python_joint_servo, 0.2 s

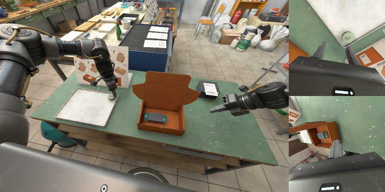R joints 98 61 -106 117 -47 13 -31, 483 -251 169, 12 57 -81, 4 -82 -57, 0. L joints 99 37 -115 94 -70 7 98, 546 310 101, -1 -1 -100, 74 67 -1, 61. Torso joints 758. Base. Head 12 50. Camera 126 16 630, 63 13 -77, 21 -98 0
right.servo_j([1.705, 1.060, -1.847, 2.035, -0.819, 0.222, -0.547])
right.gripper.move(0.000)
left.servo_j([1.735, 0.649, -2.013, 1.639, -1.218, 0.116, 1.711])
left.gripper.move(0.061)
torso.move(0.758)
base.move(0.000, 0.000, 0.000)
head.move(0.209, 0.874)

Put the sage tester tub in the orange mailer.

right.servo_j([1.705, 1.061, -1.847, 2.037, -0.819, 0.221, -0.546])
left.servo_j([1.675, 0.666, -2.026, 1.500, -1.185, 0.107, 1.717])
